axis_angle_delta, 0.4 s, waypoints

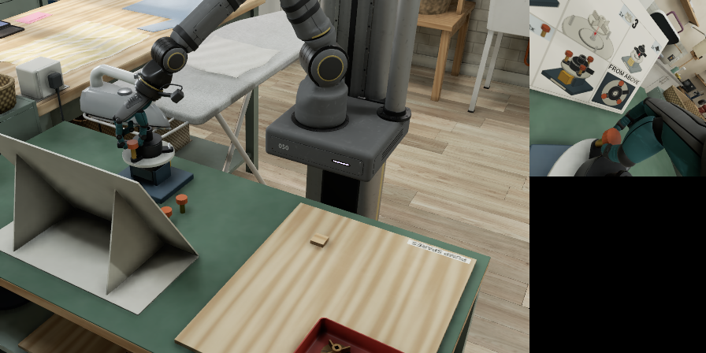R 465 -280 133, 0 1 -100, 80 -60 -1, 10, tips 13 23 104, 13 55 105, 5 37 53. Base. Camera 1377 570 811, -74 -41 -53, -49 87 1

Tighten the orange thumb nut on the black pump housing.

position: 0.1 0.1 0.0; rotation: -0.01 0.00 -1.00 48.6; gripper: 0.0; thumb: 0.2 1.2 -0.3; index: 0.2 -1.3 -0.4; middle: 0.0 0.0 0.0
base: 0.0 0.1 0.0
